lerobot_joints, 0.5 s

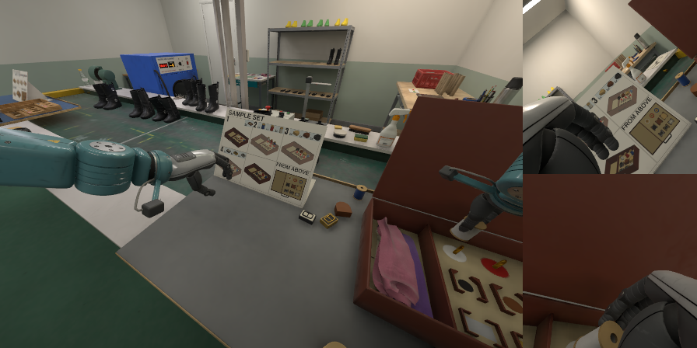R joints 92 87 -78 127 53 -102 96, 412 -478 158, 3 -5 -100, 46 -89 5, 26, tips 16 28 124, 22 68 125, 4 69 125. L joints 143 47 -140 127 24 -18 92, 500 108 204, 31 -28 -91, -66 62 -42, 41, tips 15 -19 124, 21 -75 125, 4 -75 125. Torso joints 292. Base. Head 0 37. Camera 161 0 490, 80 0 -60, 0 -100 0
{"right_j1.pos": 91.6, "right_j2.pos": 86.8, "right_j3.pos": -77.6, "right_j4.pos": 126.8, "right_j5.pos": 53.4, "right_j6.pos": -101.9, "right_j7.pos": 96.5, "right_grip.pos": 27, "right_thumb_x.pos": 15.6, "right_thumb_y.pos": 27.9, "right_thumb_z.pos": 123.7, "right_index_x.pos": 21.6, "right_index_y.pos": 67.6, "right_index_z.pos": 124.9, "right_middle_x.pos": 4.0, "right_middle_y.pos": 69.5, "right_middle_z.pos": 124.9, "left_j1.pos": 142.5, "left_j2.pos": 47.2, "left_j3.pos": -140.1, "left_j4.pos": 126.9, "left_j5.pos": 23.7, "left_j6.pos": -17.7, "left_j7.pos": 91.7, "left_grip.pos": 43, "left_thumb_x.pos": 15.3, "left_thumb_y.pos": -18.8, "left_thumb_z.pos": 124.1, "left_index_x.pos": 21.0, "left_index_y.pos": -75.0, "left_index_z.pos": 125.3, "left_middle_x.pos": 4.3, "left_middle_y.pos": -75.2, "left_middle_z.pos": 125.2, "t1.pos": 292.0, "forward.pos": 0.0, "left.pos": 0.0, "turn_left.pos": 0.0, "pan.pos": 0.1, "tilt.pos": 37.2}

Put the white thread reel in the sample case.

{"right_j1.pos": 89.1, "right_j2.pos": 89.7, "right_j3.pos": -78.6, "right_j4.pos": 122.3, "right_j5.pos": 51.7, "right_j6.pos": -98.2, "right_j7.pos": 96.6, "right_grip.pos": 12, "right_thumb_x.pos": 16.5, "right_thumb_y.pos": 40.8, "right_thumb_z.pos": 120.4, "right_index_x.pos": 20.5, "right_index_y.pos": 59.9, "right_index_z.pos": 122.9, "right_middle_x.pos": 3.9, "right_middle_y.pos": 64.4, "right_middle_z.pos": 123.7, "left_j1.pos": 142.5, "left_j2.pos": 47.2, "left_j3.pos": -140.1, "left_j4.pos": 126.9, "left_j5.pos": 23.7, "left_j6.pos": -17.7, "left_j7.pos": 91.7, "left_grip.pos": 43, "left_thumb_x.pos": 15.6, "left_thumb_y.pos": -19.5, "left_thumb_z.pos": 124.1, "left_index_x.pos": 21.0, "left_index_y.pos": -74.5, "left_index_z.pos": 125.3, "left_middle_x.pos": 4.4, "left_middle_y.pos": -75.3, "left_middle_z.pos": 125.2, "t1.pos": 292.0, "forward.pos": 0.0, "left.pos": -0.1, "turn_left.pos": 0.0, "pan.pos": 0.2, "tilt.pos": 37.1}
